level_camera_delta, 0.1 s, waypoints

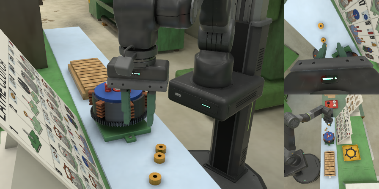R -7 316 549, 0 100 0, -99 0 17, 36. Base. Camera 429, 0 43 90, 100 0 0

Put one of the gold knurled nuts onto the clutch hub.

R522536458499501500500 B500500500
